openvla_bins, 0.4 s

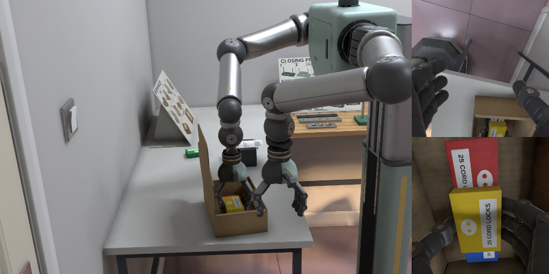R 90 213 1593, 6 94 34, 99 -10 11, 51, tips 0 -37 144, 23 32 146, 0 32 146, -23 31 146. L 195 192 1316, 5 94 35, -99 10 -13, 86, tips 0 52 145, 23 -50 147, 0 -51 147, -23 -51 147. Base. Camera 1598, -6 -94 -34

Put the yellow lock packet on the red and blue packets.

127 128 128 128 128 128 108 128 120 129 128 133 129 128 133 129 128 133 129 128 128 128 128 128 128 174 128 128 128 128 128 128 128 128 128 128 128 128 128 128 128
